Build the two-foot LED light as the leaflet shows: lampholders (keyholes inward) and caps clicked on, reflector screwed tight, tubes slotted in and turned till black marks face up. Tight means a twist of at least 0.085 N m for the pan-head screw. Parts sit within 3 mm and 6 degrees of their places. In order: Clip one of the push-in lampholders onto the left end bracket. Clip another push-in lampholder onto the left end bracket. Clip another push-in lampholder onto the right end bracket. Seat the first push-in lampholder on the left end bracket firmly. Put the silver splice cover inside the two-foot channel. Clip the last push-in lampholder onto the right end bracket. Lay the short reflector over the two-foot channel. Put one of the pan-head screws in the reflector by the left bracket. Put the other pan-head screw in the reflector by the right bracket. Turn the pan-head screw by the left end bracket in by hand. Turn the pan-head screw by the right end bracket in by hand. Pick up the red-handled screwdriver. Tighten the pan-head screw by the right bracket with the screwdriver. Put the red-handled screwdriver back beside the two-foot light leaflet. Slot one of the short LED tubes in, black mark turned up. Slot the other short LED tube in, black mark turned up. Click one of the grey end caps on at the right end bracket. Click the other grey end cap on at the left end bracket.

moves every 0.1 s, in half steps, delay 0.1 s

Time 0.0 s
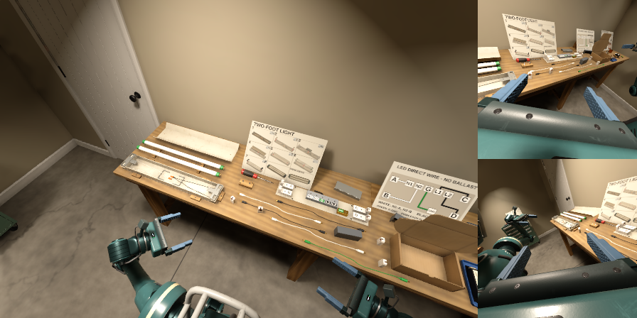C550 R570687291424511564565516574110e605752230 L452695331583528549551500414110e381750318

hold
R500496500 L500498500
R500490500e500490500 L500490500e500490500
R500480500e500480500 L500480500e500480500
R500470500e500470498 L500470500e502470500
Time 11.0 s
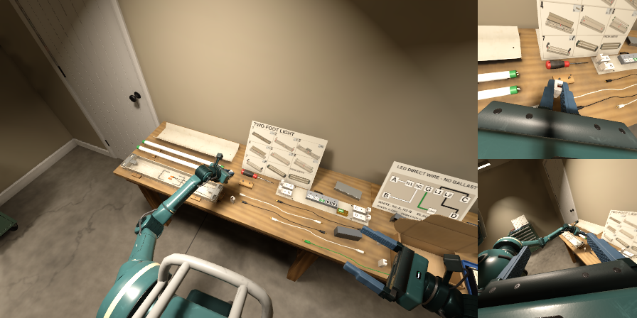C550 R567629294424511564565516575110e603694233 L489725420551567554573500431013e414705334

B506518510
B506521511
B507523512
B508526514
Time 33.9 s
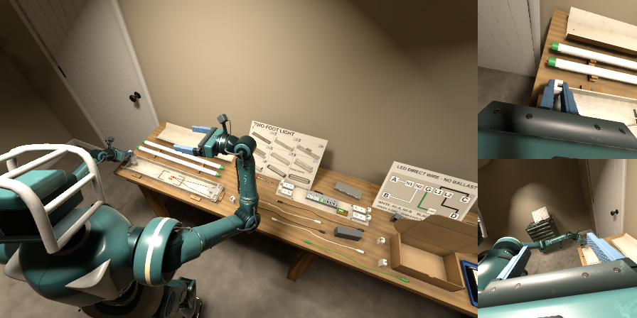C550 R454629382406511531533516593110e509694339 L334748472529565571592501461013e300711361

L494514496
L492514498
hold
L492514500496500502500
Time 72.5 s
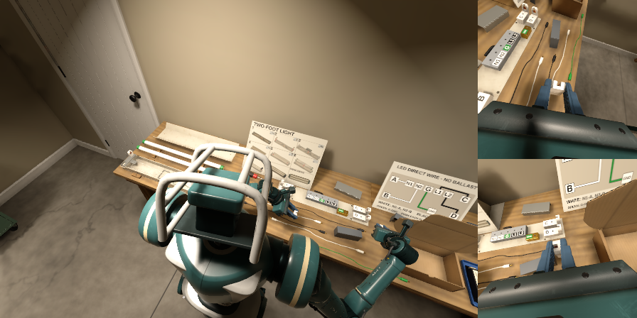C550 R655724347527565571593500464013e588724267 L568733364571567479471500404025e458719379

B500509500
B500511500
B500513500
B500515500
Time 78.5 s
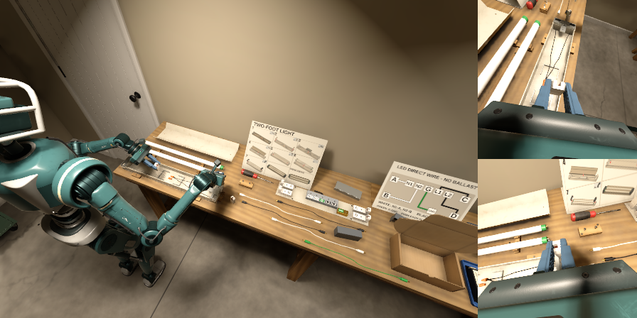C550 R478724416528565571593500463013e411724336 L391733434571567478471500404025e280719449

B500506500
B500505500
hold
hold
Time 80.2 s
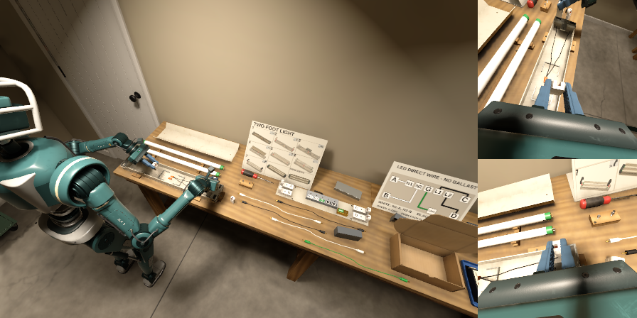C550 R471738418528565571593500463013e401729335 L389733435571567478471500404025e279719449

R534518492500502500500
R522520493
R510514496e498504508
hold
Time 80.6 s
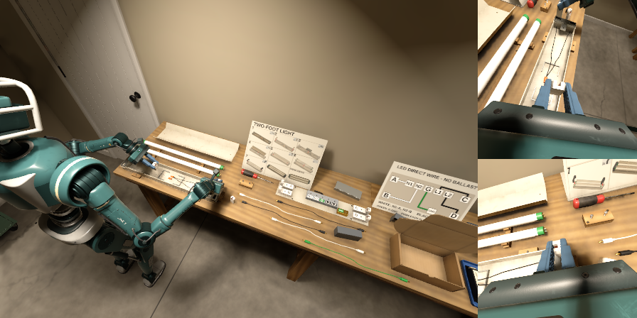C550 R477742416529565570593500462013e402728336 L389733435571567478471500404025e279719449

hold
hold
R500500500
R500504500
R500510500
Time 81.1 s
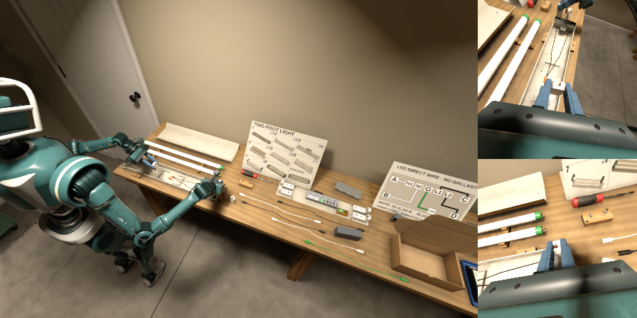C550 R477743416529565570592500462013e402728337 L389733435571567478471500404025e279719449

R500512500
R500512500
R500510500
R500512500
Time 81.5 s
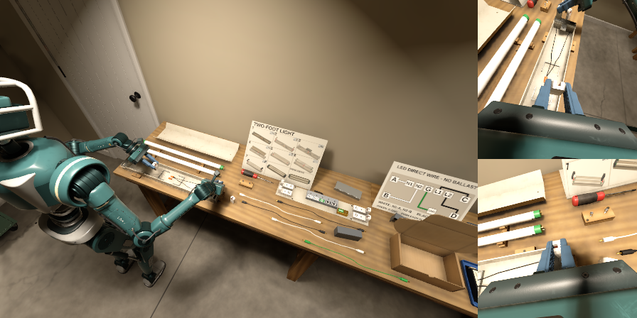C550 R477745416529565571592500462013e401729337 L389733435571567478471500404025e279719449

R500514500
R500518500
R500522500
R500524500
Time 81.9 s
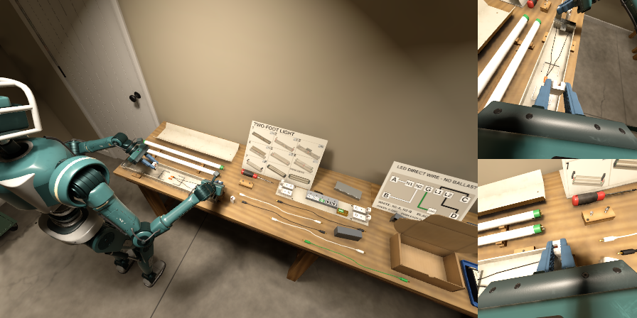C550 R477745416529564571592500462013e401729337 L389733435571567478471500404025e279719449

R500528500
R500530500
R500528500
R500532500
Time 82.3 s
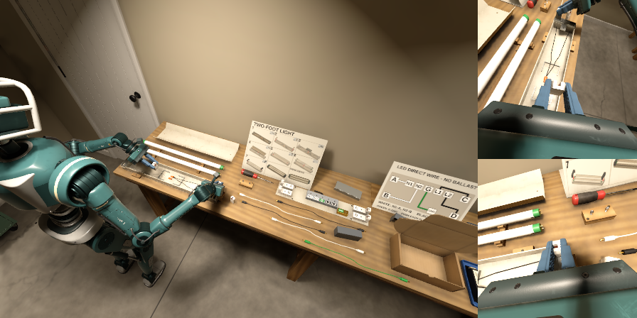C550 R477746416530563571592500462013e400729337 L388733435571567478471500404025e279719449

R500536500
R500542500
R502504500498500502500
R500504500496500504500
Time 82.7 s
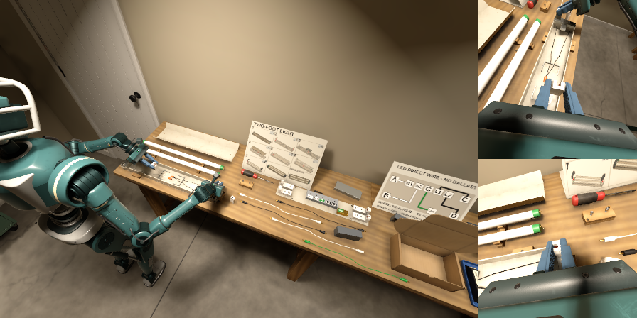C550 R477747416530563572592499462013e400729336 L388733435571567478471500404025e279719449

hold
hold
hold
hold
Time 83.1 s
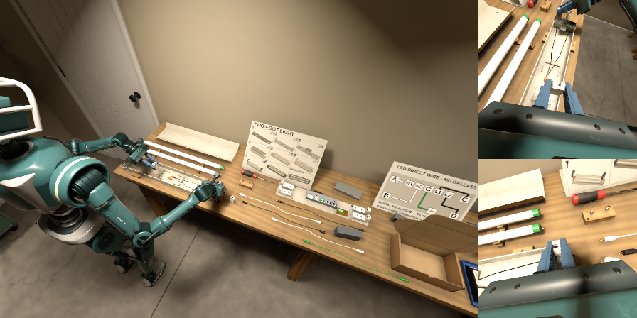C550 R477747417529564571592500462013e401729336 L389733435571567478471500404025e279719449

R498500498496500502500
R498498500
R498496500
hold
hold
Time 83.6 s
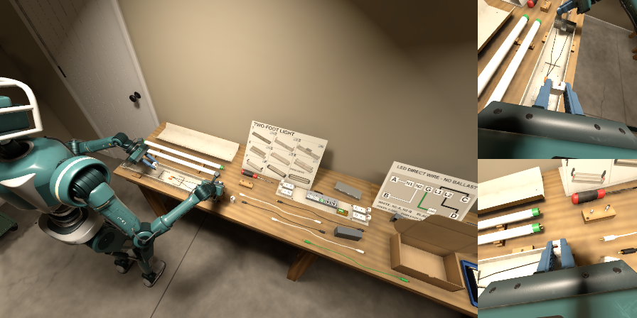C550 R477746416529565570592500462013e401729336 L389733435571567478471500404025e279719449

hold
R500496500500500500512
hold
hold
hold
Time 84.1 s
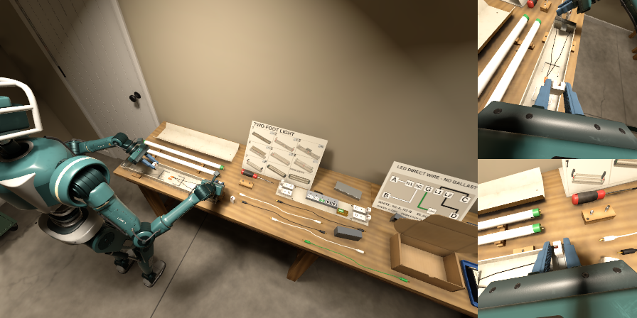C550 R477746416529565570592500462025e401729336 L389733435571567478471500404025e279719449

R498492498 L492502504
R496470492 L469502513500502500500
R495450488 L443504524
R495448488 L418506532500504500500
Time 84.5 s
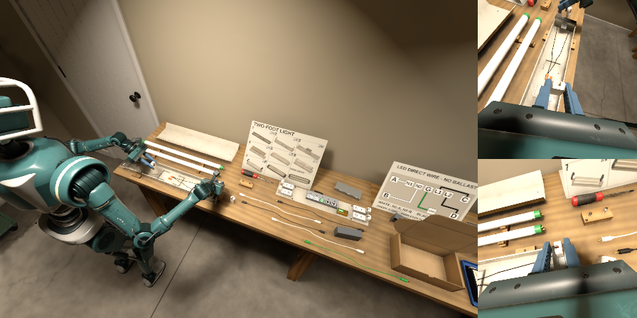C550 R476740415529565570592500462025e402727335 L383733437571567478470500405025e272719451

R496460492 L406508536500506500500
R498480496 L402506540
L402506540500504500500
L400508540500506500500
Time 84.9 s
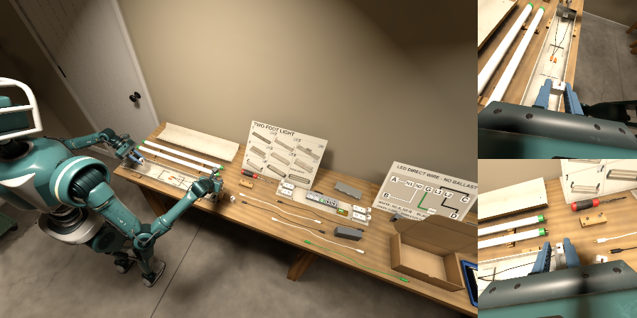C550 R476735414529565570592500462025e404726333 L362734445571567476468500405025e252718453

L402508540500506500500
L408506538
L418506534500504500500
L439504523
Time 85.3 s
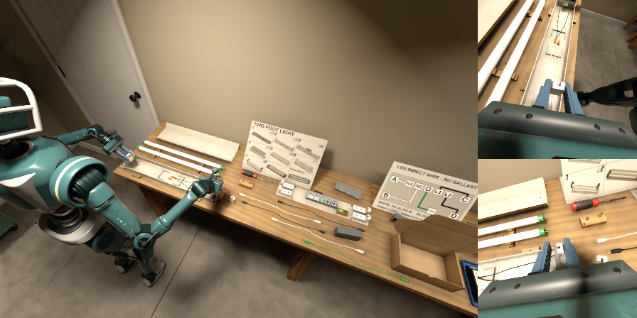C550 R476735414529565570592500462025e404726333 L343736454570567474465500407025e233713452

L461502514500504502500
L482502507
hold
hold
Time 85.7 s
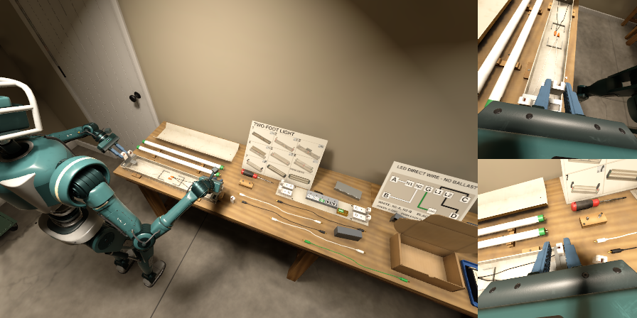C550 R476735414529565570592500462025e404726333 L337736456569567473463500407025e228711452

hold
L488512501
L476524501500498500500
L468534501498498498500
L466536499
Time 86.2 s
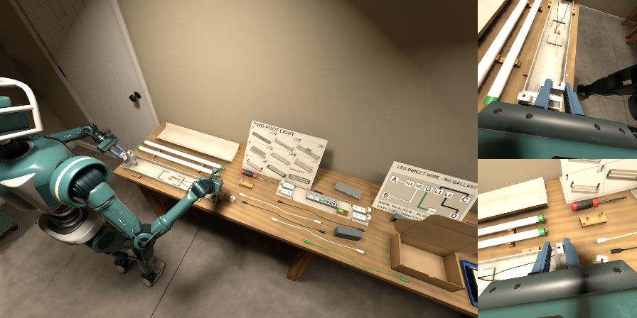C550 R476735414529565570592500462025e404726333 L334739456569567473463500407025e224711449

L476532501
L488524499
L496514500
hold
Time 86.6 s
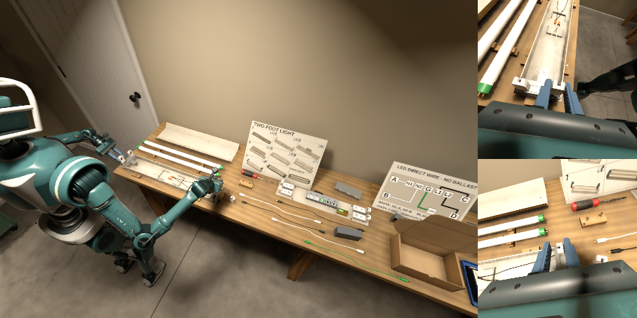C550 R476735414529565570592500462025e404726333 L330745455569566473463500407025e221711446

hold
hold
L500502500
L500506500
L500510500
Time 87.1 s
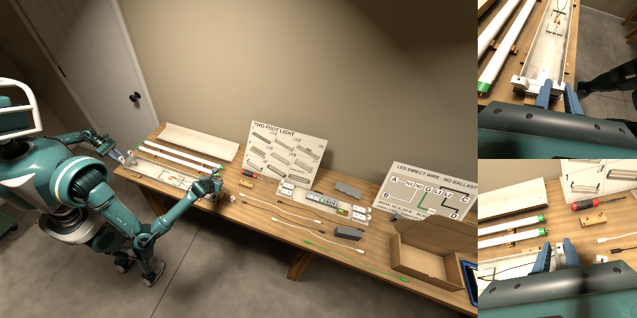C550 R476735414529565570592500462025e404726333 L330746456569567473463500407025e221712446

L502510500
L502510500
L500512500
L500514500
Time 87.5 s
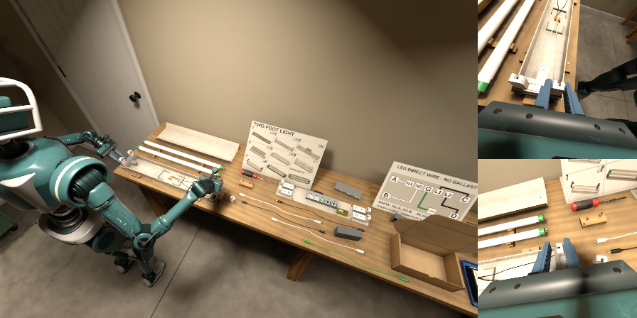C550 R476735414529565570592500462025e404726333 L330748456570566473463500407025e221712446

L500514500
L500518500
L500520500
L500524500
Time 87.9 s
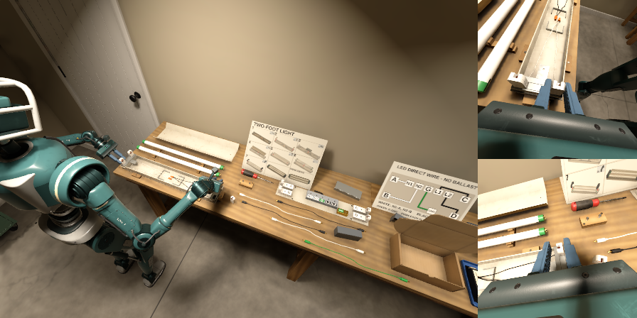C550 R476735414529565570592500462025e404726333 L330749456570566472463500407025e221713445

L500522500
L500524500502498504500
L500530500
L502502502500500500500
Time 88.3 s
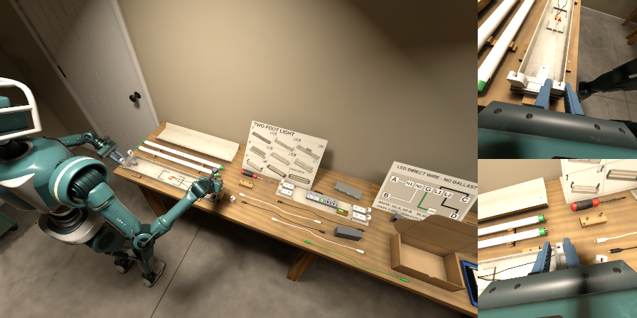C550 R476735413529565570592500462025e404726333 L330750456571566473464501407025e221713445

L500502502500500502500
hold
L500502500
hold
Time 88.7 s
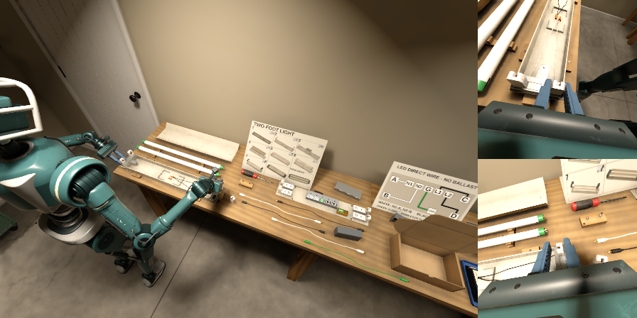C550 R476735414529565570592500462025e404726333 L330750456570566473464501407025e221713445

hold
L500498500500500502500
L500494500
L500494500500500502500
hold
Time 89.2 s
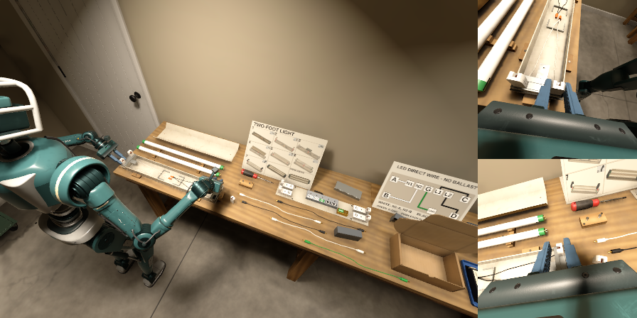C550 R476735414529565570592500462025e404726333 L330750456569567473464500407025e221713445

hold
hold
L500500500
hold
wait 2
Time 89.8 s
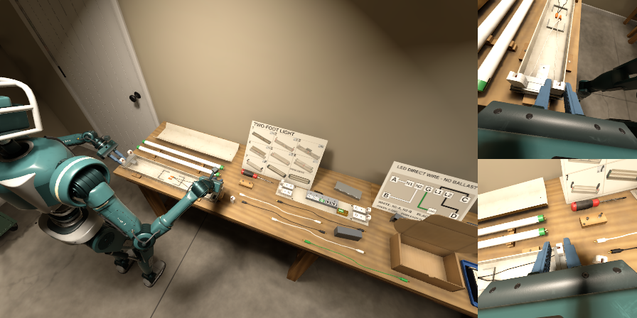C550 R476735414529565570592500462025e404726333 L330750456569567473464500407025e221713445

L500498500500500500513
hold
hold
hold
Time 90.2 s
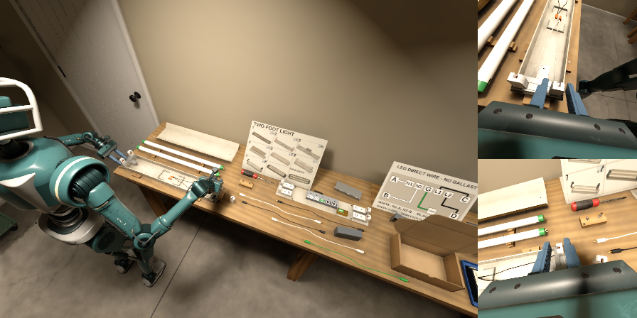C550 R476735414529565570592500462025e404726333 L330749456569567473464500407038e221712446

hold
L498484500
L498460500
L505452518
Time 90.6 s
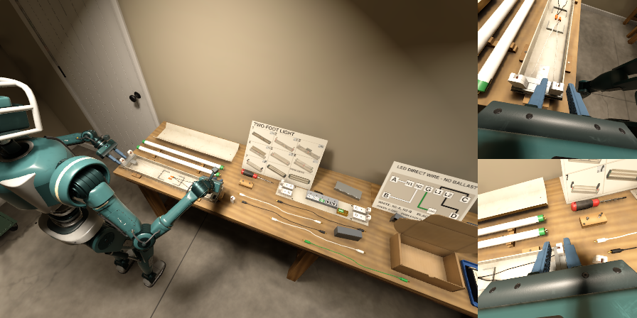C550 R476735414529565570592500462025e404726333 L330745456569567473464500407038e221711446

L516462543
L525478563
L529494569
L524516557
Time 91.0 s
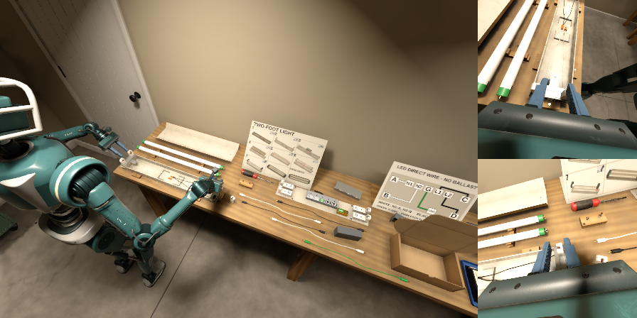C550 R476735414529565570592500462025e404726333 L334740467569567473464500407038e228710452

L514536535
L505544514
L502538504
L500524500
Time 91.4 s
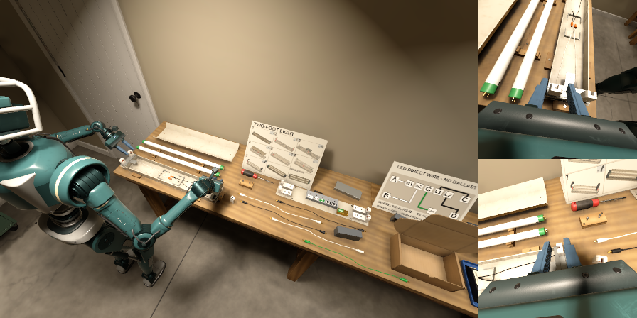C550 R476735414529565570592500462025e404726333 L336748472569567473464500407038e232713452

hold
hold
L500500500500500500462
hold
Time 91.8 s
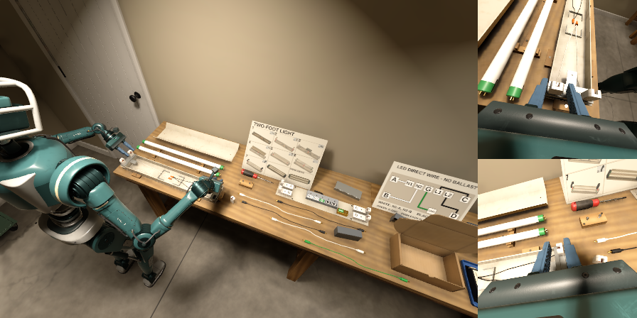C550 R476735414529565570592500462025e404726333 L336749472569567473464500407033e232713452

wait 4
L500498500
L500496500
L500494500
L500492500
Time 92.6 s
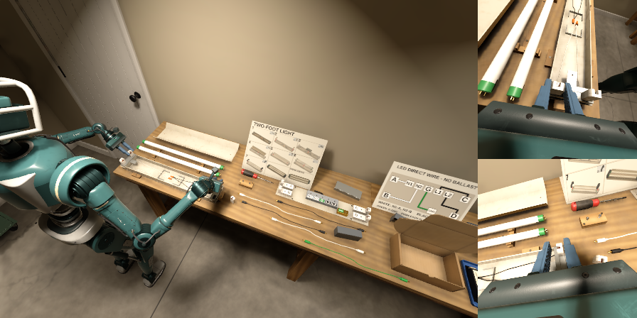C550 R476735414529565570592500462025e404726333 L336749472569567473464500407025e232713452

hold
hold
hold
R502500504498492500540 L500500500
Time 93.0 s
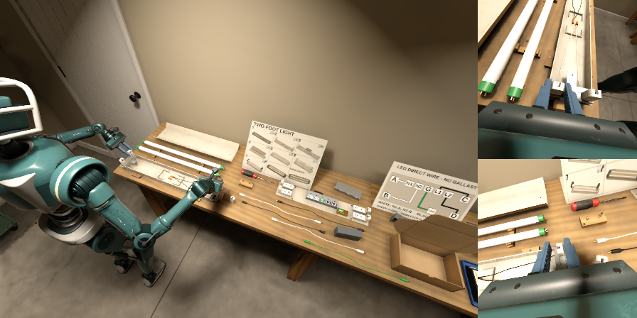C550 R476735414529565570592500462025e404726333 L336748472569567473464500407025e232713452

R504498510496482500540 L500502500500500498512
R507498516492474500537
R509498520492468500500 L498494500
R511496521492466500500 L494470502
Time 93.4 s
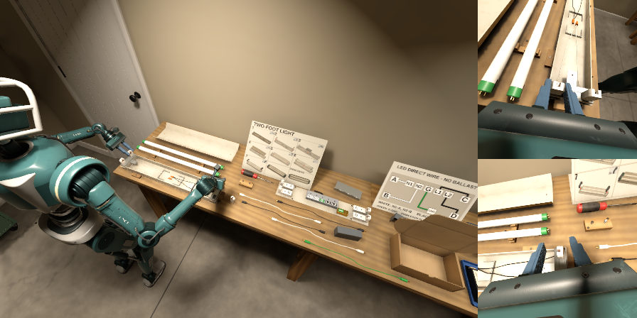C550 R477735417517569571598498479056e412721335 L336749472569567473464500407025e232713452

R509496518490466500500 L486446507500496500500
R509496518490466500500 L473438517500484500500
R509496518490466500500 L463452522500472502500
R509496518492466502500 L463470526500466502500
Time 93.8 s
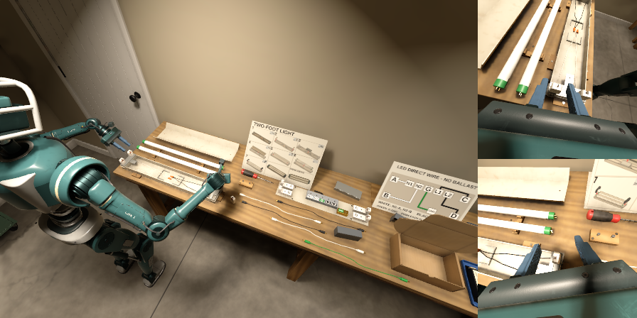C550 R479734421499574568600497504066e422713340 L331737475572567481474500403037e225708452

R509496516492466502500 L465486526498462500500
R509496516490466500500 L465494528498460500500
R511496517490466498500 L465494528500460500500
R511496517492468500500 L465492528500460500500
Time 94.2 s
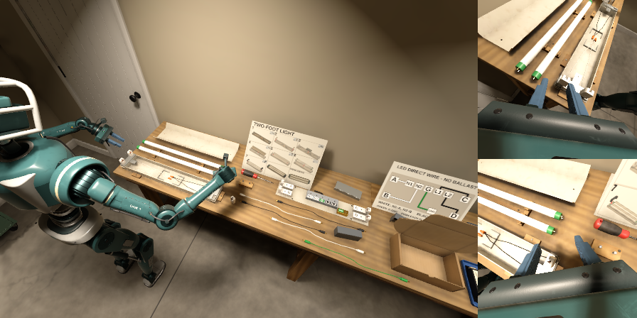C550 R481733425483578560596498529066e431704349 L324735481574567502503500400037e216705448

R509498514492470500500 L463494528500460500500
R508496510494478500500 L463494528500462500500
R506496506496486500500 L463494528500462500500
R504500504498492500500 L463492528500460500500
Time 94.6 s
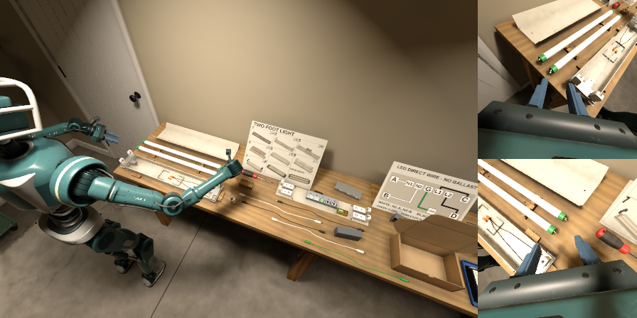C550 R483733428473581553589500546066e435698358 L316733487571567523531500405037e209702444

L461492528500460500500
L461492528500460500500
L459494526500460500500
L459494526500458500500
